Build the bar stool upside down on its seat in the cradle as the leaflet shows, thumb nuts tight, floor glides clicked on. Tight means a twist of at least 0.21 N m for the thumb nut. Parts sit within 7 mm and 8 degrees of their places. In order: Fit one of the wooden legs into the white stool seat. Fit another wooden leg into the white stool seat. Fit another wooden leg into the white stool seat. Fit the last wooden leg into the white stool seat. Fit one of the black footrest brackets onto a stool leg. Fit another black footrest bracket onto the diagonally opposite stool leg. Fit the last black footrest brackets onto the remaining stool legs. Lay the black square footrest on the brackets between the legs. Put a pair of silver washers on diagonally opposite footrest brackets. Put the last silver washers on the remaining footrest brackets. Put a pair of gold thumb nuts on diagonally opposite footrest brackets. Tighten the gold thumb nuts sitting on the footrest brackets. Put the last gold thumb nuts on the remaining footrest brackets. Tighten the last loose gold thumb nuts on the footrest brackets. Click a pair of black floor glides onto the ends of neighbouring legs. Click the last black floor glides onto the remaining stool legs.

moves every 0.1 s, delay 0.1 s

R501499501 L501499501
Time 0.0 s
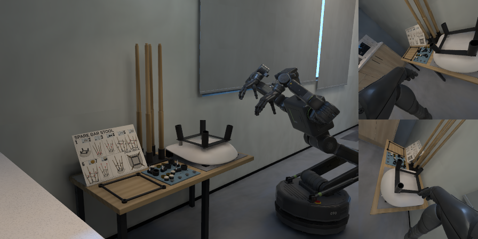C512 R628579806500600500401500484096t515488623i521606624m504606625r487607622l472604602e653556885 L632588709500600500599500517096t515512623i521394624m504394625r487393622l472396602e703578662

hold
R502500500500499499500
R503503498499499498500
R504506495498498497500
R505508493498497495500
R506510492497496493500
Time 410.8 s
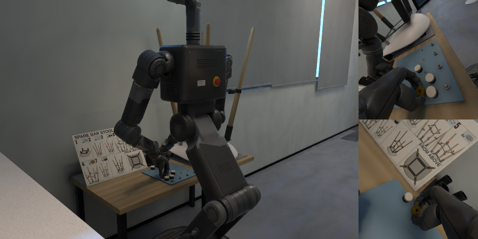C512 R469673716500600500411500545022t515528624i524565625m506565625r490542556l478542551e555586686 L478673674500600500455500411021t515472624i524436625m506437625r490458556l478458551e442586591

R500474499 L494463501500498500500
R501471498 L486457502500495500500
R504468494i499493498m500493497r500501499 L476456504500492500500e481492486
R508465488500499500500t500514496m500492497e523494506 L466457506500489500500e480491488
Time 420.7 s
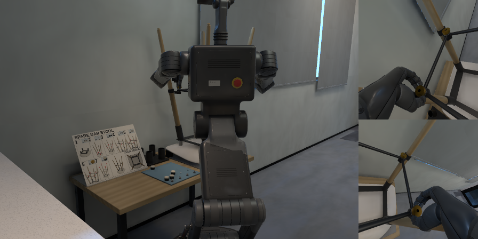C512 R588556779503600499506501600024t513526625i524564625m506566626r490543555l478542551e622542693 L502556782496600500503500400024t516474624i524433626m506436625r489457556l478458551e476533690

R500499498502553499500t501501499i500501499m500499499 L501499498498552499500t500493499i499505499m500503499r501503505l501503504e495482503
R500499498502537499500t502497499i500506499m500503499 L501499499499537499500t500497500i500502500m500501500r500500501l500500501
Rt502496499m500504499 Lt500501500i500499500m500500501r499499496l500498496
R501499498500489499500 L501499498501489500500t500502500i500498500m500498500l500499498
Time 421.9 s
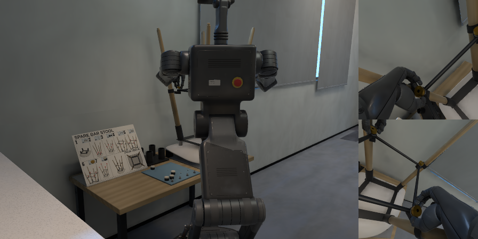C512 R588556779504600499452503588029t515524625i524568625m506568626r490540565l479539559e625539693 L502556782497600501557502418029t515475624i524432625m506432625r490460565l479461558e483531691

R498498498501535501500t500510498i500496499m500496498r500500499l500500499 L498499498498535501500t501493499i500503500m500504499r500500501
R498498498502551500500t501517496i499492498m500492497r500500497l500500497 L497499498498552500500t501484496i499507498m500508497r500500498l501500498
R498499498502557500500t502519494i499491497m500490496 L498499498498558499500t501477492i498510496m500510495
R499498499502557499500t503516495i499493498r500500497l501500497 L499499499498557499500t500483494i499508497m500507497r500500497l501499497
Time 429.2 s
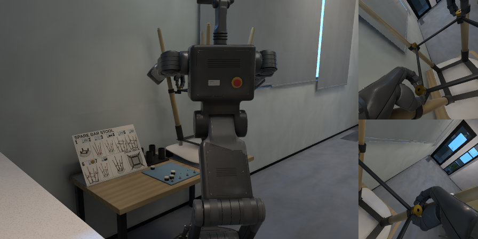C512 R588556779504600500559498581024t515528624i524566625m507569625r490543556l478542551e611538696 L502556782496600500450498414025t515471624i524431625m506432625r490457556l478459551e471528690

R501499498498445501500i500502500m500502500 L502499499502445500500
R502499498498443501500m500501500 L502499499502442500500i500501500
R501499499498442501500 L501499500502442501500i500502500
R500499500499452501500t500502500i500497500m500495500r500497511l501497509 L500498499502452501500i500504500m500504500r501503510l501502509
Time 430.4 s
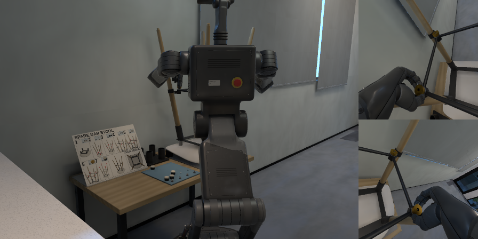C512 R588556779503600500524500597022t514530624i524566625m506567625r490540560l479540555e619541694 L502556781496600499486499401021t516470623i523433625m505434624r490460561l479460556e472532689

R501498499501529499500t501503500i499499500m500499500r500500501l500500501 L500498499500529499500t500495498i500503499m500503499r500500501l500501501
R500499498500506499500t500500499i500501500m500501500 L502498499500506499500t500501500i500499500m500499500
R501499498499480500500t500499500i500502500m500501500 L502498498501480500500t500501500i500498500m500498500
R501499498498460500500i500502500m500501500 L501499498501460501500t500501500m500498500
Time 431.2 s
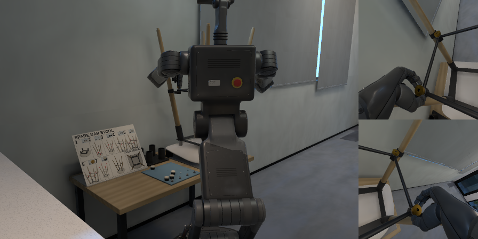C512 R588556778504600499501501600029t514527624i524570626m506570625r491540560l479540555e622541693 L502556781497600499509500400026t516472624i524431625m506431625r490460561l479461556e473532689

R500498500500463501500i500498500m500499500 L500498499502463501500i500503501m501503501
R500498499501487501500t502513497i499493498m500494498r499501502l500500502 L500499498501487501500
R499498498501517501500t500501500i500497500m500496500r499500501l500500501 L498499498499517501500t500496499i500501500m500503499
R498498498501541500500t501506499i499495499m500496499r500500499l501500499 L498499498498541500500t501483495i499505498m499508496r500500498l500500498
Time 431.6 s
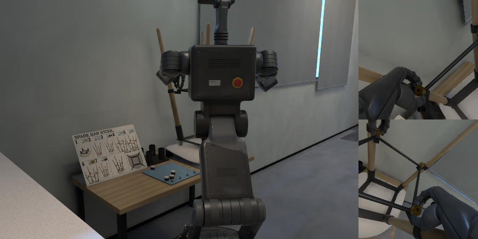C512 R589556779504600500452502588024t515529624i524567625m506568625r490540566l478539559e626539693 L502556782497600500557502418025t515473625i524433626m507432626r491460566l479461559e483529692

R498498498502554500500t502516495i499490497m500492497r500500497l501500497 L497499498498554500500t502477492i499508497m499511495r500500497l501500497
R498499499502557500500t503523492i498489496m500490496e476498507 L498499498498557499500t500483495i499506498m500509497
R499499499502556500500t503519494i499491498m500492497r500500497 L499498499499556499500t499485496m500509497r500500497l501499497e483492498
R499498500502553499500t503517495l500500498 L500498500499553499500t498487496m500508497l500500498
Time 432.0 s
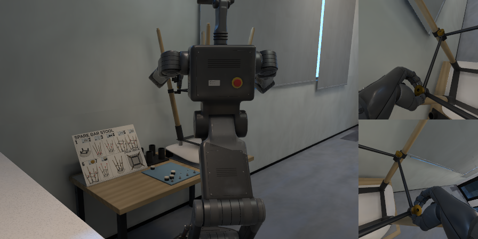C512 R588556778503600500515500599021t514530623i524565625m506567625r490540563l479539557e621541694 L502556781496600499496499400021t517469624i523434625m506434625r491460563l479461557e473533689

R500498499501539499500t501508498i499496499m500496499l500500499 L500498500500539499500t499494499i500502500m500504499r500500499l500500499
Rt500499500i500500499m500499500r500500501l500500501 Lt501500500i501500500m499500500r500500502l500500502
R501498498499492499500t500499500i500501500m500501500 L500498498501492500500t500501500i500499500m500499500r500500502l500500502
R500498498499468500500t500499500i500501500m500502500 L500498498501468500500i500498500m500498500
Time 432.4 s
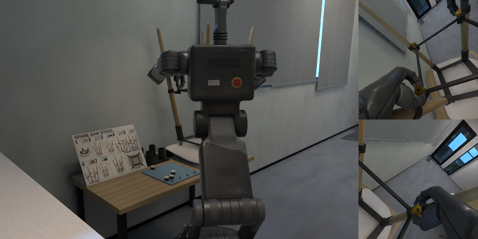C512 R588556779503600500563498577023t514529624i524566625m506568625r490540562l479539556e610537697 L502556782497600500445498416022t517471624i524434625m506433625r491460562l479460556e472528690

R501499498498453500500t500499500i500502500 L500499498501453500500t500501500i499498500m500498500
R501499498498446500500 L501499498502446500500i500498500
R501499499498443500500i500501500 L502499499502443501500
R501499500498441501500m500499500 L501499500502442500500
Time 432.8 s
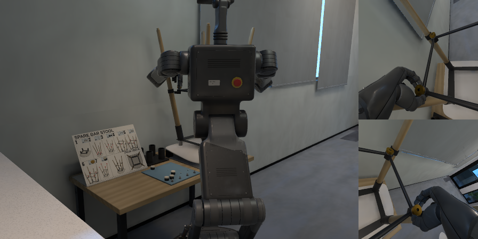C512 R588556778504600499512500599027t514527624i524568625m506570625r490540563l479539557e621541694 L502556781497600499498499400027t517472624i524430625m505430625r491460563l479460557e472532689

R501499500499452502500t501501500i499497500m500496500r500500503l500500503 L501498500502452501500t498500500i500503500m501504500r499500503l500500503
R500498500500474502500t502510498i499496500m500495499r500500502l500500502 L500498499501474501500
R499498499501502501500t503523492i498490497m499490496r500501499l500501499 L499498498500502501500i500503501
R498498498501530500500t503530488i498487495m499487494r500500497l501501497 L498499498499530500500t500491498i499502500m500504498r500500499l500500499
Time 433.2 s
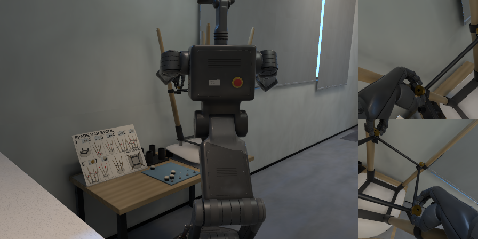C512 R588556779503600500451502587024t515528624i524567625m506567625r490540565l478539559e626539693 L502556782496600500558502418026t516473624i524432625m506432626r490460566l479461559e484529692

R498498497501549499500t502524491i498488496m500488495r500500497 L498499498498549499500t501486496i499504498m500505497r500500497l501500497
R498498498502556499500t502522493r500500497l501501498 L498499498498557499500t501488497i500502499e468504492
R499498499503557500500t502520493i499490497r500500497l500500498 L499498498498557499500t499489497i500504499m500506498r500500497l501500497
R500499500502555500500t502518494i499492498m499491497l500500498e466489511 L500498499499555499500t499487497i499506499m500508498r500500497
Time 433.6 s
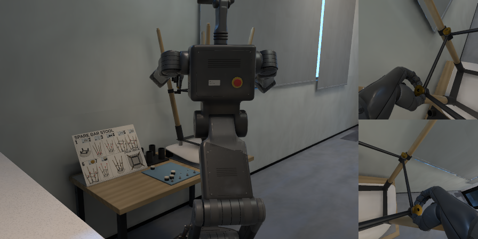C512 R588556778503600499505501600021t515531623i523565624m506567625r490540561l479540556e622541693 L502556781496600499506499400022t517470624i523433625m506433625r490460564l479461557e473532689

R500499500502548499500t502512497i499495499m499494498l500500499 L500498500499548499500t499490498i499505499m500506499r500500498
R501498499501529499500t501503500i499499500m500498500r500500501l500500501 L500498500500529499500t500497499i500501499m500501499r500500501l500500501
R501498498500506499500t500499500i500501500m501500500 L501498499501506499500t500501500i500499500m500499500
R501498498499479500500i500501500m501501500 L501498498501479500500t500501500i500498500m500498500r500500502
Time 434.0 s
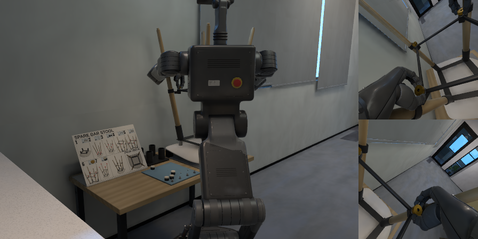C512 R588556779503600500563498578022t514530624i523566625m506568625r490540560l479540554e611537697 L501556782496600500446498416022t518470624i523434625m506433625r490460562l479460556e472528690

R501499498498459500500t500499500i500502500m500502500 L501498498501459500500t499502500i500497500m500498500
R501499498498447500500t500499500i500502500m500502500 L501498498502448500500
R501499499498443500500m500502499 L501499499502444500500
R501499499498441501500t500499499m500501499 L501499500502442500500
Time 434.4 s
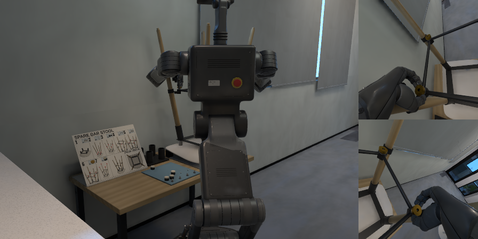C512 R588556778504600499522500597027t515527624i524569625m507570625r490540561l478540555e620540694 L501556781497600500489499401027t517472624i524430625m506430625r490460563l479460557e471532689

R501498500499444501500t500501500m500498500r500500505l501499505 L501499500502444501500t498499500m500502500r500500503l500500503
R500497500500462502500i500497501m500497501 L501498499502462501500i500503500m500504500
R500498499500487501500m500497501 L501498498501487501500
R498499498501517500500t501501500i500501500m499500500 L498499498499517500500t499501500i500503501m500499500
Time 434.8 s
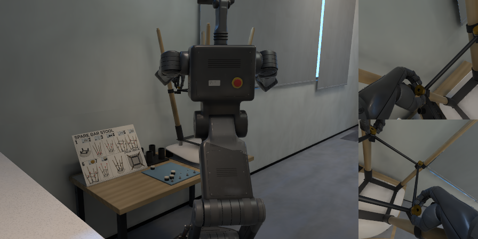C512 R589556779504600500453502588027t515527624i524568625m507569625r490540565l479539559e626539693 L502556782497600500556502417026t516472624i524431625m506431625r490460566l479461559e483529692

R498499498502541500500t501510497i499497498m499496498r500500499l500500498 L498500498498541500500t500496499i500499500m500502499
R497499498502553500500t502519494i499492497m499492497r500500497 L498499498498554500500t501488497i499503499m500506498r500499498l500500498e466507491
R498498499502557500500t503522492i499489497m500490496l501500497 L499499498498558500500t502481495i499507498m500510497r500500497
R499498499502555500500t504523492i499488497m500489496r500500497l501500497e468492510 L499498499498556499500t501479493i499509498m499512496r500500497l501500497
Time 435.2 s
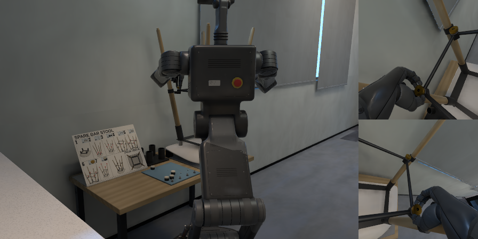C512 R588556778503600499495501600022t514530623i523568625m506568624r490540564l479539558e624541693 L502556781496600500516500401023t516470624i523432625m506433625r490460566l478460559e474532690

R499498499502553499500t504521493 L500498499498554499500t500482494m499511496
R500497499502539499500t502510498i499495499m500495499r500500499l500501500 L500498499500539499500t499492497i500503499m500505498l500500499e501484504
Rt500499500i499500500m500501500r500500502l500500502 L501498499t500501500i500499500m501499500r500500501l499500501
R501498499500492500500t500499500i500501500m500501500 L500498499501492499500t500501500i500498500m501498500
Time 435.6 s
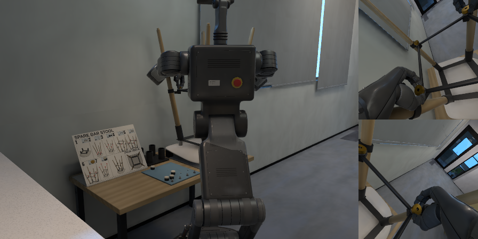C512 R588556779503600500560498580022t514531623i524568625m506567624r491540561l479539556e611538696 L502556781496600500448498414021t517469624i523434625m506433625r490460563l479460557e471528690

R500499498498468500500t500499500i500502500m500502500r500500501 L501498498501468500500t499502500i500498500m500498500e500513498
R501499498498453500500m500501500 L501498498501453500500i500498500m500498500
R501498498498446500500 L502498499502446500500
R501498499498443500500i500499500 L501499499502443500500
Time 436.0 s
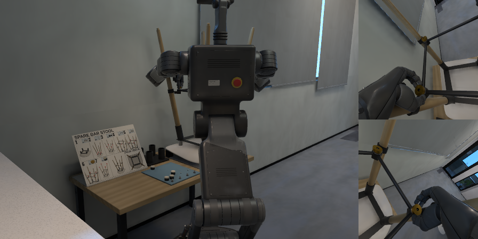C512 R588556778504600499531500595026t514529624i524570625m506570625r491540563l479539558e618540695 L501556781496600500479499402027t517472624i524430625m506430625r490460564l478460558e470531689

R501499500498442501500i500498500 L501499499502442501500i500501500
R501499500499452501500t501498500i500496500m500496500r499500503l500500502 L500498500502452501500t498500501i500503501m500505500r500500502l501501502
R500498500500475502500t501504500i499499500m500498500 L500498499501474501500
R499498499501503501500t502517495i499493498m500493497r500501500l500500499 L499499498500502501500t499498499i500501499m500502499l501500501
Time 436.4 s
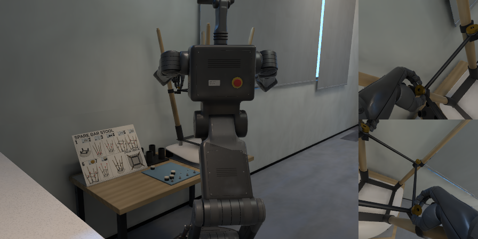C512 R588556779504600499457503590026t514528624i524568625m506569625r490540564l479539558e626539693 L502556782497600500552502415027t516472624i524431625m506431625r490460564l478461558e482529692

R498498498501530500500t503529489i498487496m500489495r500500497 L499500497499530500500t502483495i499507498m500507497r500499498l500499498
R497498497502548500500t503526490m500488495r500500497l501500497e491505501 L498499498498549500500t502482495i499507498r500500497l501500497e466509491
R497498498502557500500t503523491r500500497l501501497 L498498498498557499500t500491497i499504499m500504498r500500497l501500497
R499498499502557500500t503521492m500489496r500500497 L499498499498557499500t499490497i499505498m500506498r500500497l501499498
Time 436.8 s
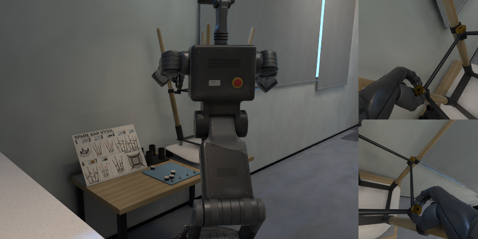C512 R588556779503600499485501599021t514532623i524568625m506567624r490540563l479539557e625540693 L502556781496600500526501403022t517470624i524433625m506433625r490460564l479461558e476531690

R499498500502554499500t503519494i498489497m500490497r500500497l500500498 L500498499498555499500t499489497r500500497l501500498
R500498499502548499500t503516495i498490497m500491497r500500497l500500498 L500498500499548499500t499486496i499507499m500507498r500500497l500500498e500482504
R500498498501530499500t503514496i499491498m499492498l500500498 L501498499501529499500t499482494i499508498m500508497r500500497l500500498
Rt503513496i499492498m499493498r500501498l500501498 L501497499501511499500t499480493i499510497m500509496l500500498
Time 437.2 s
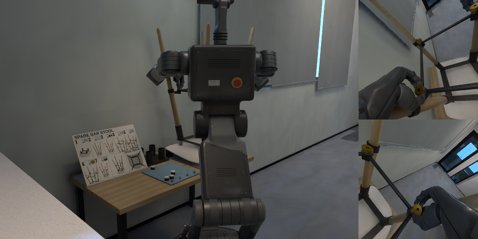C512 R588556779503600500556498583021t514531623i524568625m506567624r490540559l479540554e613538696 L502556781496600499453497412022t517470624i523433625m506433625r490460560l479460555e471528689

Rt503512497i499493499m500494499r500501498l500501498 Lt499485495i499507498m500507497r500499498l500499498
Rt503511497i499494498m500495498 Lt499490497i500504499m500505498
Rt503510497r500501499l500501499 Lt499490497r499499498l500499499
R500498499t502509498i499495499m500496499 Lr499499499l500499499
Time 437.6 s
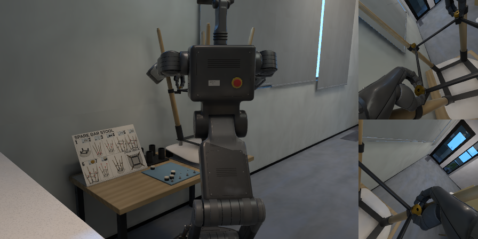C512 R588556778504600500564498577022t514531624i524567625m506567625r490541557l478541551e610537697 L502556782497600500444498417022t516470623i523434625m506433624r491459558l479460552e470527690

Rr499501499
Rt502512496i498493498m500495498r499501499 L501498498
Rt502512497i498493498r499501499 Lr500498499
Rm500494498 L501498498
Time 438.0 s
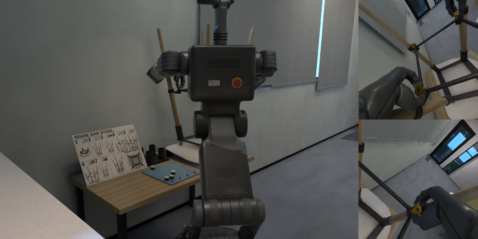C512 R588556779504600500564498577022t515531624i524568625m506567625r490542556l478542551e610537697 L502556781497600500444498417022t516470623i524434625m506433624r490459557l478459551e470527690

Ri499492498r500501500
Rt502513496m500493498
Rt502512496m500494498
Rt502511497i499493499
Rt501505499i499497499m500497499 Lt499495499i500502500m500502500
R501499499500499500500t500500501i500500499m500501500 L500498498500499500500t500501500i500499500m500499500
R501499499500487500500t500499500i500501500 L501498498500487500500
R500499499499468500500t500499500i500502500m500502500 L500499498501468501500t500501500i500498500m500499500e499512497
R501499498498453500500t500498499i500502500m500502500 L501499498502453501500t500501500m500499500
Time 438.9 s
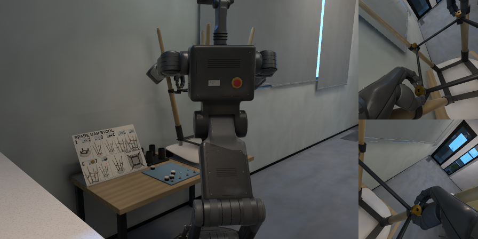C512 R588556779504600500559498581025t514529625i524569625m506568625r490543556l478542551e612537697 L502556781497600500450498414025t515472624i524433625m506431625r490457556l478458551e470528689

R502499498498446501500m500502500 L501498499502445500500
R502499498498443501500i500499500m500501500 L501499499502443500500
R501499499498441501500t500498500m500499500r500499501l500499501 L501499500502442501500i500501500
R500498500499452501500t501501500i500497500m501496500r500497510l501497509 L500499499502452501500t500499500i500503500m500504500r500503510l501502508
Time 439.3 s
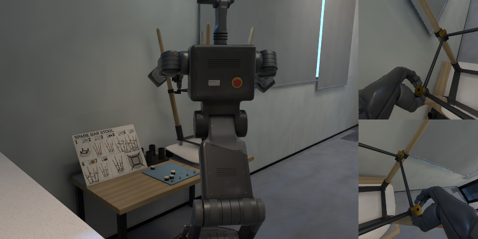C512 R588556778504600499492501600029t514527624i524570625m506571625r490543556l478542551e624540693 L502556781497600500518500402027t515473624i524431625m506430625r490457556l478458551e474531690

R500498500500474501500i500497500m501496500 L500498498501473501500t500494499i499502500m500503499
R499498499501502501500t500499500i500499500m500499500 L498499498500502501500t502480494i498508498m500509497r500501505l500501504
R498499498501530500500t500507499i499498500m500497499r500500501l500500501 L498499498498530500500t503468487i498514495m499515493r500499498l500500498
R498499497501549500500t502520494i498492498m499491496r500501498l500500498e491505501 L497499498498549500500t503472489m499515494r500500497
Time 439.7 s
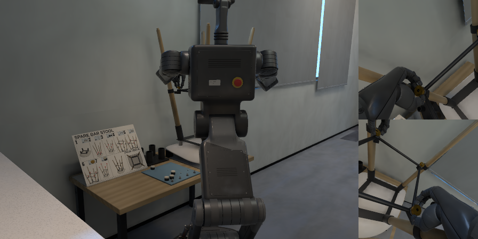C512 R589556779504600500454502589026t515527624i524567625m506568625r490540566l479539560e627538693 L503556782496600500555502416022t516470623i523433625m506431625r490460565l479461558e482529692

R498498498502556500500t503531488i498486496m499485494r500500497l501500497 L498499498498557500500t502476491i499513496r500500497l501499498
R499498499503557500500t503526490m499486494r500500497 L498499499498557500500t501476491i498512497m500514495r500500497l501499498
R499498500502554500500t503524491r500500497l501501497 L499499499498554499500t500479492i498510497m500511496l500499498e488487500
R500499500502548499500t502516495i499492498m500490497l500500499 L499498499499548499500t500486496i499506499m500507498l500500499
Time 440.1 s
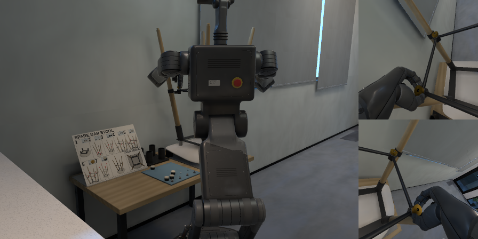C512 R588556778503600500524500597020t515531623i524566625m505568625r490540563l479539557e621540694 L502556781496600499486499401020t517469623i524435624m505433624r490459561l479460555e471531689

R500498499501529499500t500505499i500498500m500497500r500500501l500500501 L499498499500530499500t500496499i500502499m500502499r500500501l500500501
R500498498500506499500t500500499i500501500m500501500 L500498499501506499500t501500500i501500500m500500499
R501498498499478500500t500499500i500502500m500501500 L501499499501478500500t500501500i500499500m500499500e500512496
R501499498498458500500t500499500i500502500m500502500 L501499498502458500500t500501500i500499500m500498500
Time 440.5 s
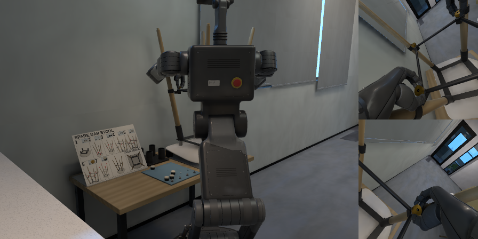C512 R588556779503600500562498579023t515530624i524567625m506569625r490540563l479539557e611537697 L502556781496600500447498415023t517470624i524434625m505432625r490459560l479460555e470527690

R502499498498446500500m500501500 L501499498502447500500t500501500i500498500
R502499499498443500500 L501498499502444500500
R501499499498442501500 L501499500502442500500
R501498500499446501500t500500501i500498500m501497500r500500503l500500503 L500499500502445501500t498500501i499499501m501501501r500500505l500501505e538484511
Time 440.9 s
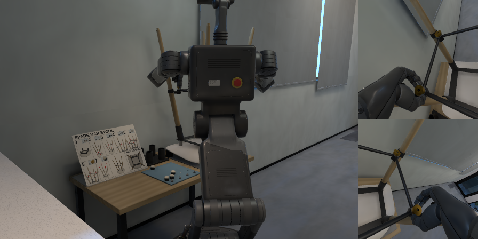C512 R588556778504600499500501600026t515528624i524569625m505570625r490540563l479539557e623540693 L502556781497600500510500401026t517472624i525431625m505430625r490459561l479459555e473532689

R500497500500465501500t501503500m501497500l500500502 L500498499502465501500m501503501
R499498499501489501500t502517495i499492498m500492497r500501500l500501500 L499497498501489501500m501504500
R498499498501519500500t503528489i498487496m499488495r500500497l501500497 L498499498499520500500t500494499i500504499m500503499
R498498498501542500500t502524491r500500497l501500497 L498499498497543500500t502482494i499510497m499508496r500500498l500500498
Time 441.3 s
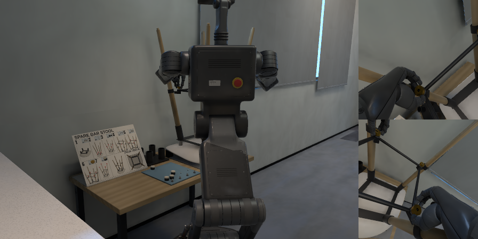C512 R589556779504600500452502588023t516530624i524567625m506568625r490540565l479539559e627538693 L502555782496600501557503418027t515472625i524430626m506431626r490459566l478461560e482528692

R498498498502554500500t502521493r500500497l501500498e484502503 L498499498497554500500t502476491i499513496m499510495r500500497l501500497
R499498499502557500500t502519494i498489497m500489496r500500497l501500498 L499499498498557499500t500483494i499508498m500509497r500500497
R500498500502556500500t502517495i499491498m501491497l500500498 L499499499499556499500t499485495r500500497l501499497
R500499499502553499500t502513496i499493499m501493498r500500498 L500498500499553499500t499488496i499506499m500508498l500500498e495485502
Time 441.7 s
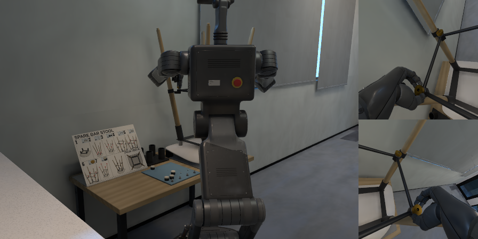C512 R588556778503600500517500599021t514531624i524566625m505567625r490540561l479539556e622540694 L502556781496600499494499400020t517468624i524434625m506432624r490460563l479460557e471531689

R500499499501536499500t501506498i500497499m500497499r500501500 L500498500500537499500t499494498i500503499m500503499r500500499l500500499
Rt500501500i500501500m499500500r500500501l500500501 Lt500499500i500499500m500499500r500500502l500500502
R501498498499489499500t500499500m499501500 L501498498501489499500t500500499r500500502l500500502e503509500
R501499498499465500500i500502500m499502500 L501498498501465500500t500501500i500498500m500498500
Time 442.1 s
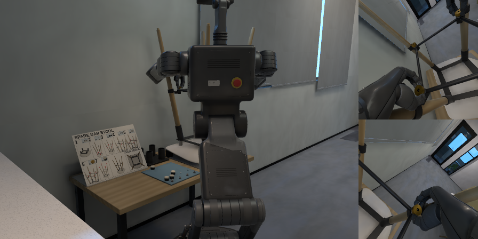C512 R588556779503600500563498578024t514529624i524567625m506568625r490541560l479539554e611537697 L502556781496600500445498416022t517469624i524433625m506432625r490460562l479460556e470527690

R502499498498450500500t500499500i500502500m500502500e537508491 L502499498501450500500t500501500i500498500m500498500
R502499498498443500500t500499500 L501499499502443500500t500501500
R501498499498441501500 L501499499502442500500e525494508
R500499500498442501500t501499500m501500500r500500504l500500504 L500498500502442501500t499502500i500499500r500500503l500501502
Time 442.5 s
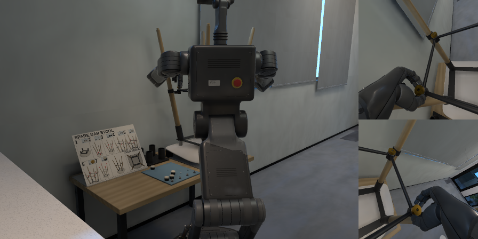C512 R588556778504600499508500600027t514528624i524569625m505571625r490540561l479539555e623540694 L502556781497600499503499400027t516471624i524430625m506429625r490460563l479460557e472532689

R500498500499457501500t501501500i500496500m501495500r500500505 L500498500502456501500t499501500i500504500m500504500
R500498499500479501500
R499498498501508501500t500501500i499500500m500500499 L499499498500508500500m500505500
R498498498502535500500t501513497i499496499m499496498r500500499l501500499 L498499497498535500500t500494499i499501500m500503499
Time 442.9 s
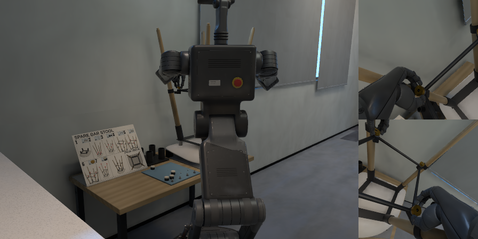C512 R588556779504600499451502587025t515527624i524567625m507568625r490540565l478539559e628537693 L502556782497600500558502418026t516472624i524433625m506431625r490460566l478461559e483528692

R498499498502551500500t502523492i498491497m499491496r500500497l501500497 L498499497498551500500t501480494i498507498m500508497r500500497l501499498
R498498499502556500500t503524491i499488496m500489496 L499499498498557500500t503470489i498513496m500512495e470502492
R498498500502556500500t504521493i498487497r500500497l501500497 L499499499498556499500t501475491i499512496r500500497l501500497
R499498500502554500500t504519494r500500497 L499498500498554499500t500478492i499512496r500500497l500500498
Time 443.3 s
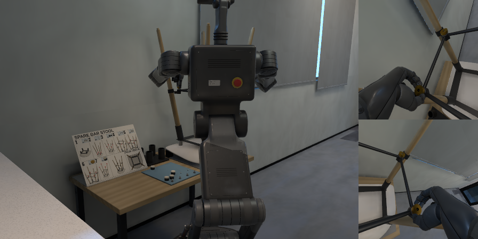C512 R588556778503600499509500600021t514532623i524568625m506567624r490540563l479539557e623540694 L502556781496600499501499400020t517468623i523434625m506432625r490460564l479460558e472531689

R499498499502544499500t502511497i499493498m499494498r500500499l500500499 L500498500499545499500t500488496i499507498m500507497r500500499
R500498498501525499500t500503499i500499499m500499500r500500501l500500501 L501498499500525499500t500498499i499501500m500501500r500500501l500500501
R500498498500501499500t500500499i500501499m500501500r500500502 L502498498501500499500t500500499i499499500m500499500
R501498498499474500500t500499500i500502500m500502500 L501498498501473500500t500501500i500498500m500498500
